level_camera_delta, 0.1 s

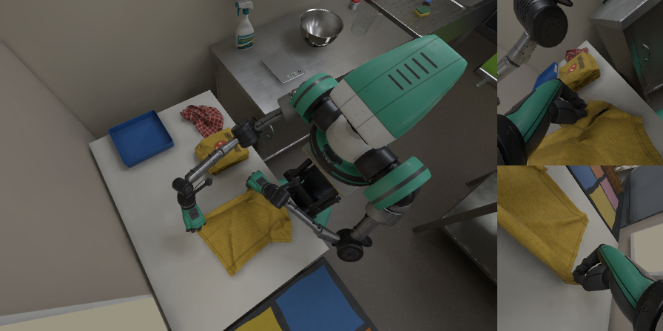R -168 1029 221, -22 97 -4, 55 9 -83, 0, tips 14 41 124, 21 49 125, 6 49 125, -12 47 121, -27 49 109. L 87 1000 394, -11 98 16, 57 19 -80, 0, tips 15 -39 126, 22 -52 126, 6 -49 126, -13 -47 122, -28 -49 110. Base. Camera 1916, 5 90 43, 100 -5 0

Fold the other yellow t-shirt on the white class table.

R508498490503499502500t506533483i498482491m498491495r500500500l500500500 L510500486503498503500t505463481i497520491m499511494r500500500l500500500 B500500500
